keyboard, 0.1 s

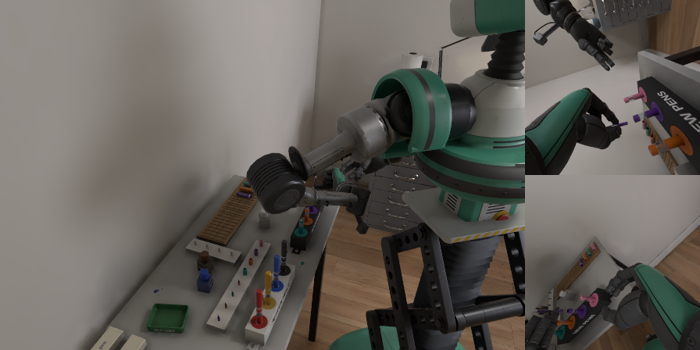R 284 737 1154, -71 30 -63, -51 40 76, 26, tips 15 27 124, 24 67 125, 6 68 125, -10 40 67, -21 39 60. L 166 710 1038, -75 41 52, -56 4 -83, 0, tips 16 -37 124, 17 -54 126, 6 -45 63, -10 -42 56, -22 -42 51. Base. Camera 840, 0 54 84, 100 0 0

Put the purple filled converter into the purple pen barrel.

L> k1
